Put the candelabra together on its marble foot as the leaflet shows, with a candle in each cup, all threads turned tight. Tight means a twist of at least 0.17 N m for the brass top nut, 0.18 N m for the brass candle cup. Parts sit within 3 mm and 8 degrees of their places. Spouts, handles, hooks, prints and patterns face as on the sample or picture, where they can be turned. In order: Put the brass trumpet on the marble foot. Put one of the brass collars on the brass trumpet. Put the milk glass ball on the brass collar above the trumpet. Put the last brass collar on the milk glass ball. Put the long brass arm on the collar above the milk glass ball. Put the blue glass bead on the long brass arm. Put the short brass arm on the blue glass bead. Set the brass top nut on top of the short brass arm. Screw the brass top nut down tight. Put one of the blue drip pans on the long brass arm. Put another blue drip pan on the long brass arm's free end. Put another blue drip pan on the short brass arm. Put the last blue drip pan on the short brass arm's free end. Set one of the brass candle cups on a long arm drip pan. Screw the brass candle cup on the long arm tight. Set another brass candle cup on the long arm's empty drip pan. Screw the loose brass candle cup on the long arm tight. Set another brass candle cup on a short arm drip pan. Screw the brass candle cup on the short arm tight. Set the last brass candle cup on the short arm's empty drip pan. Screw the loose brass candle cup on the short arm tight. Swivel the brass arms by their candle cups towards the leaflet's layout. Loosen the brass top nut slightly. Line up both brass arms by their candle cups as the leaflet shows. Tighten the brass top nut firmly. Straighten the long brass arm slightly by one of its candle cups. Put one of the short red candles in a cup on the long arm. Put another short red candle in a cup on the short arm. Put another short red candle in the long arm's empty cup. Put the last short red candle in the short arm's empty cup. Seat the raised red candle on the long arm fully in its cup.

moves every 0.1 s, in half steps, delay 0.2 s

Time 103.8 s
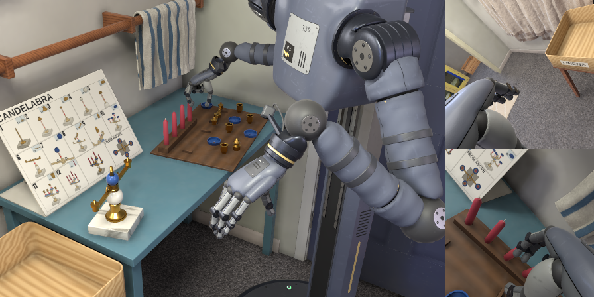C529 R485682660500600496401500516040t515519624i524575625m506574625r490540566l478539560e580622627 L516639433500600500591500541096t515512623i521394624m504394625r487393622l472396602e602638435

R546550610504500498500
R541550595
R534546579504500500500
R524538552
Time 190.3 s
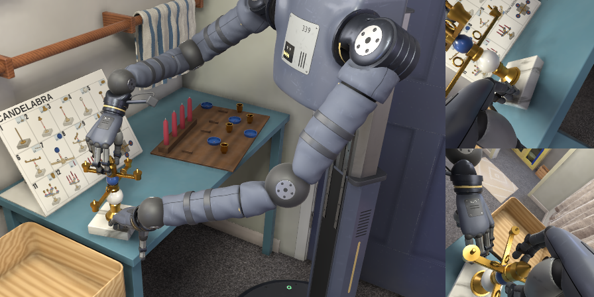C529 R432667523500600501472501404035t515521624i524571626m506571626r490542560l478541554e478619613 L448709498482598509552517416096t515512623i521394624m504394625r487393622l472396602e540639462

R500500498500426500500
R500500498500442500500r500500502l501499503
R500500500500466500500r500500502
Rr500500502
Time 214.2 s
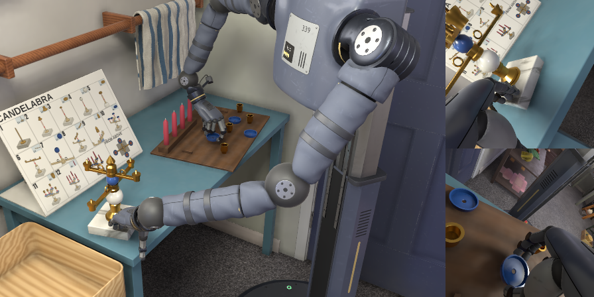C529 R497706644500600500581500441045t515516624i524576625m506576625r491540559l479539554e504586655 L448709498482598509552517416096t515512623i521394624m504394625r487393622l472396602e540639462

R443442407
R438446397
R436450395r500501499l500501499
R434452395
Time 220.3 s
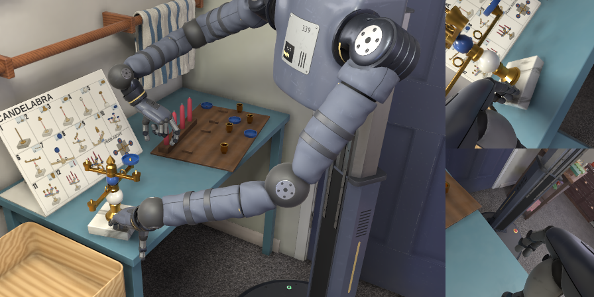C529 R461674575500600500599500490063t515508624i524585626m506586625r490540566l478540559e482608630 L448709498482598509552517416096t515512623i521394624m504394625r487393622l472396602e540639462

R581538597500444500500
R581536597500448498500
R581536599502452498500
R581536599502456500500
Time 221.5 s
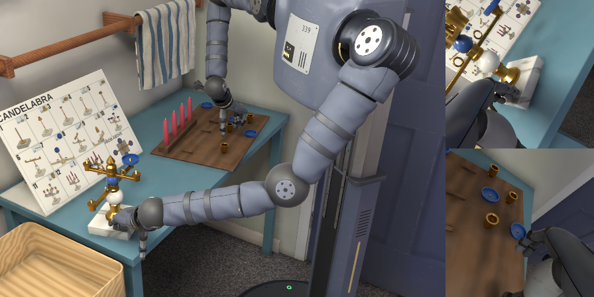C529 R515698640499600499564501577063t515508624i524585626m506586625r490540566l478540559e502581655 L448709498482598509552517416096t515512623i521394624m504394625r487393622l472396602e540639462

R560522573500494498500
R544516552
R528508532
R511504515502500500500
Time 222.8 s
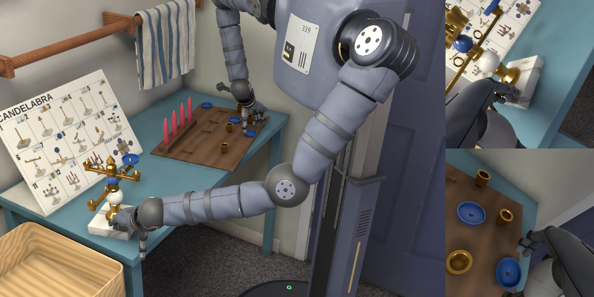C529 R533706661500600500558500581063t515508624i524585626m506586625r490540566l478540559e505583656 L448709498482598509552517416096t515512623i521394624m504394625r487393622l472396602e540639462

R498514498
R500506500 Lm501503501
hold
hold
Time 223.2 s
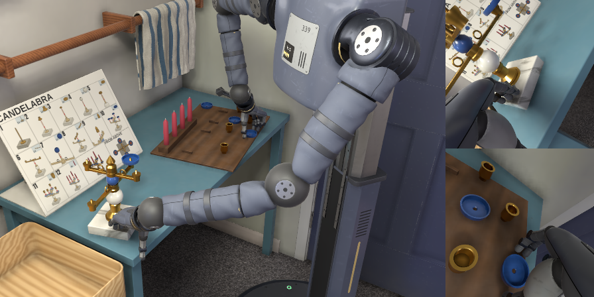C529 R532711661500600499558500581063t515508624i524585626m506586625r490540566l478540559e506588656 L448709498483598509552517416096t515512623i521394624m504394625r487393622l472396602e540639462

R500500500500498500500t500504500i500496500m500496500 Lm501504502
Rt500505500m500495500
Rt500505500i500496500m500495500
R500500498500502500500t500504500i500495500m500495500
Rt500504500i500495500m500495500
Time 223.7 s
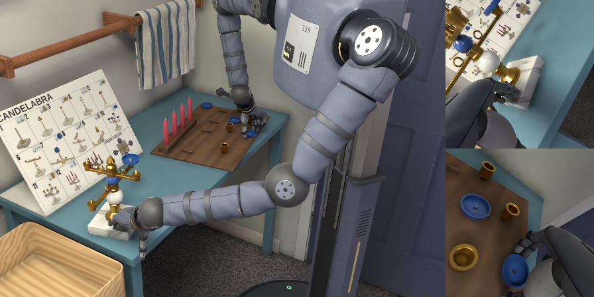C529 R532711661500600500558500582057t515510624i524582626m506583625r490540566l478540559e506588656 L448709498482598509552517416096t515512623i521394624m504394625r487393622l472396602e540639462

R498500500500502500500t500504500i500495500m500495500
Rt500504500i500494500m500495500
R498500500500498500500t500499500i499497500m500499500
Rt501504499m500498499
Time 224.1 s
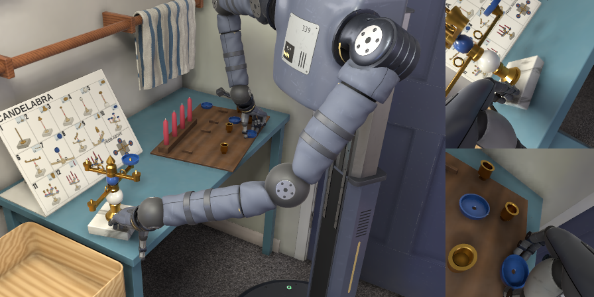C529 R533711661500600500559500581048t515514624i524578626m506578625r490540566l478540559e506588656 L448709498482598509552517416096t515512623i521394624m504394626r487393622l472396602e540639462

R500500500500498500500t501510499i499497499m500497499r500500497l501500498 Lm500503500
Rt501514499i499495499m500495499
R500498500500502500500t500512499r500500497l501501497
R500488500t500512499i500493499m500494499r500500497
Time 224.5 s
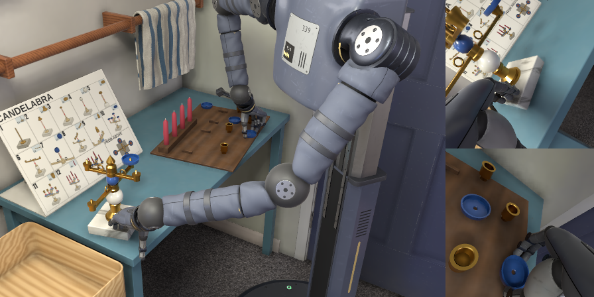C529 R532711661500600500558500582046t515515624i524576626m506576625r490540565l478540559e506588656 L448709498482598509552517416096t515512623i521394624m504394626r487393622l472396602e540639462

R498478496t500512498l500500498
R493470483500506500500r500500497l500500498
R485466465500512500500
R471462436500522500500i499493499r500500497l500501498
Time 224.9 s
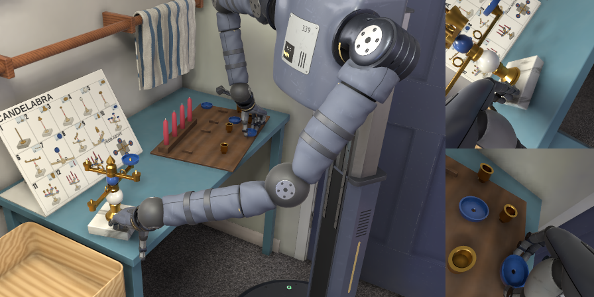C529 R532709661500600500559500581045t515516625i524576626m506576625r490540561l479540555e505586656 L448709498482598509552517416096t515512623i521394624m504394625r487393622l472396602e540639462

R461458411500532500500
R454456394500538500500 Lm501503501
R451456386500540500500m500493498r499501498l500501498
R447458382500542500500
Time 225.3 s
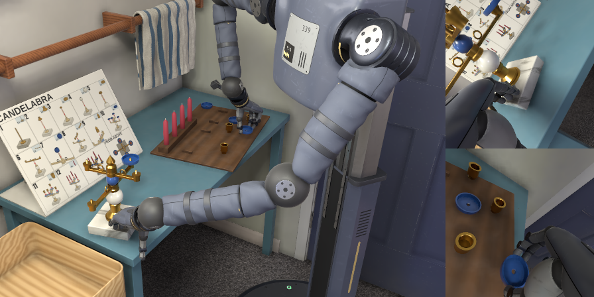C529 R528701651500600500569501573045t515516624i524576626m506576626r491540559l479541553e503580656 L448709498482598509552517416096t515512623i521394624m504394625r487393622l472396602e540639462

R447462380500542500500
R447462382500542500500r500502499
R447462382498544500500
R445462381498544500500
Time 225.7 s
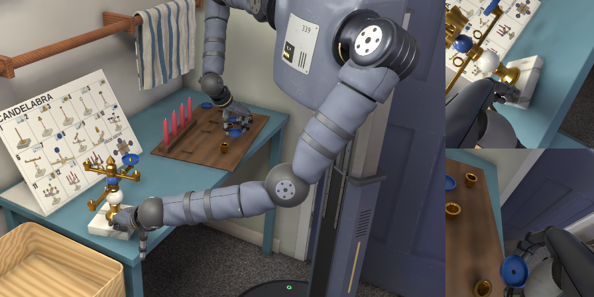C529 R515691622499600500589500545045t515516624i524575625m506575625r490541556l478542551e501581655 L448709498482598509552517416096t515512623i521394624m504393625r487393622l472396602e540639462

R443462383500542500500 Lm501504502
R439462385500542500500e472550470
R435464387498542500500
R432464390498542500500
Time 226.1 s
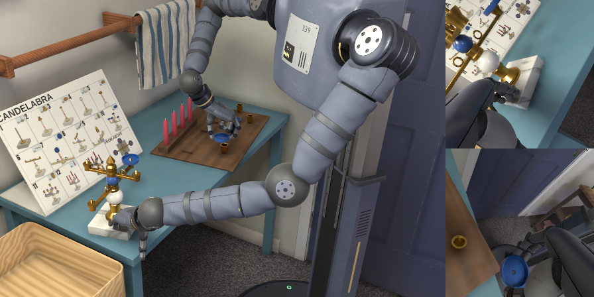C529 R503682596500600500599500513045t515516624i524575625m506575625r490542556l478542551e497591651 L448709498482598509552517416096t515512623i521394624m504394625r487393622l472396602e540639462

R432462392500542500500
R428462394500544500500 Lm500503500
R424462394500544500500
R422462396500542502500
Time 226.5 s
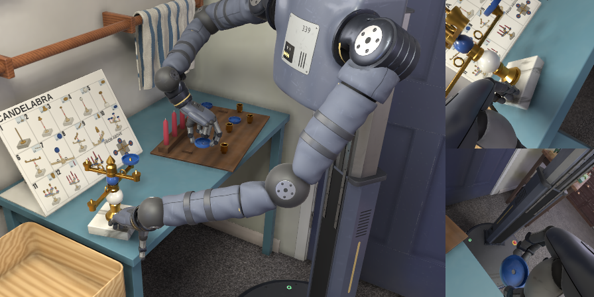C529 R489673571500600500598500481045t515516624i524575625m506575625r490542556l478542551e490602641 L448709498482598509552517416096t515512623i521394624m504394626r487393622l472396602e540639462

R420460399500542502500
R417462401500542502500
R415462403498542502500 Lm501503501
R413462405498542500500
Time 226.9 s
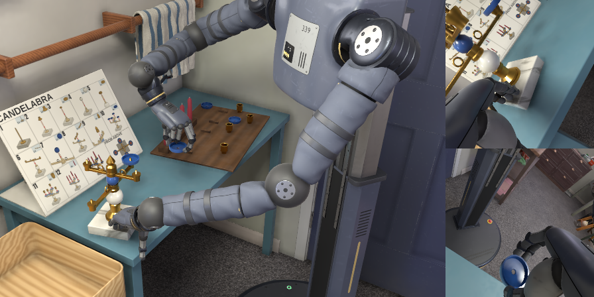C529 R472665548500600501587500450045t515516624i524575625m506575625r490542556l478542551e481611627 L448709498482598509552517416096t515512623i521394624m504394625r487393622l472396602e540639462

R411464405500544500500e458498424
R409468405500544502500
R407474404500542504500
R407484406500542502500t502512499m500494499
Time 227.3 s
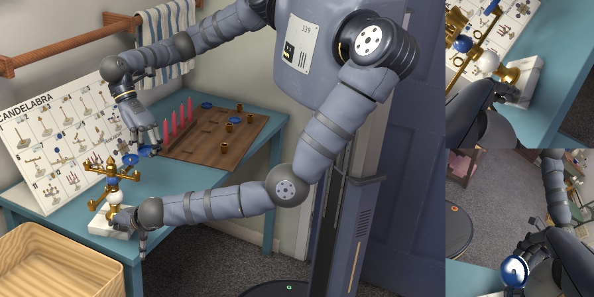C529 R453656527501600501566500425045t515516624i524575625m506575625r490542556l478542551e472613610 L448709498482598509552517416096t515512623i521394624m504393625r487393622l472396602e540639462

R411498409500544502500
R424520422500538502500
R441540439500528504500
R464546467500516504500
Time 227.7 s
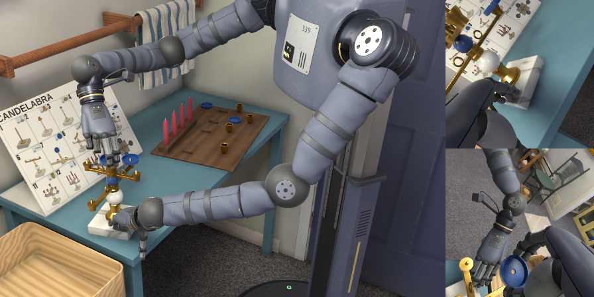C529 R433652506501600500538500407045t515516625i524575625m506575625r490542556l478542551e465611590 L448709498482598509552517416096t515512623i521394624m504393625r487393622l472396602e540639462

R485540489 Lm500504501
R496526500500502502500
hold
hold
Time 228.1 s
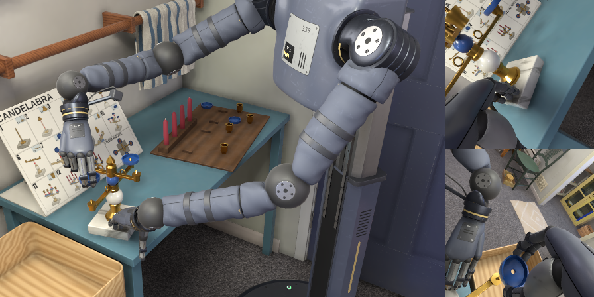C529 R424659497501600500525500403045t516516625i524575625m507575625r490542556l478542551e465612579 L448709498482598509552517416096t515512623i521394624m504393625r487393622l472396602e540639462

Rt500513498i499494499
R498502502
R498512502
R498524500
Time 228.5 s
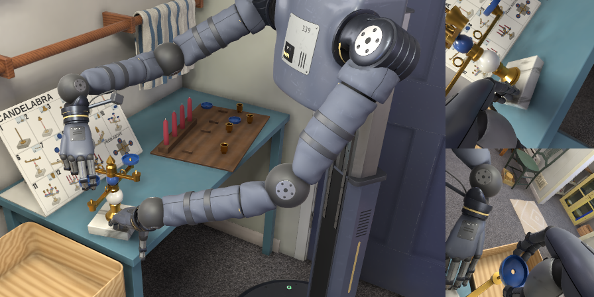C529 R424661497500600500524500403045t515516625i524575625m507575625r490542556l478542551e465613579 L448709498482598509552517416096t515512623i521394624m504394625r487393622l472396602e540639462

R500534500
R498538500
R498536498
R498532498500500502500
